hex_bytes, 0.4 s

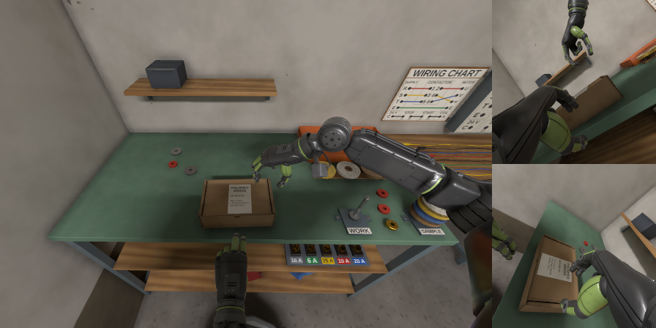R 67 420 367, -12 99 3, -95 -13 30, 52, tips 15 13 124, 23 81 126, 6 80 125, -10 40 66, -22 40 59. L -19 545 212, 0 67 74, 0 74 -67, 52, tips 15 -13 124, 23 -80 125, 7 -80 126, -10 -41 66, -21 -39 60. Base. Camera 593, 0 69 72, 100 0 0

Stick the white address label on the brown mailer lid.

6CD61E6A87127ED92774C80080080080080080080080080080080080080080080080982C7CE8177FC805757800800800800800800800800800800800800800800800800800800
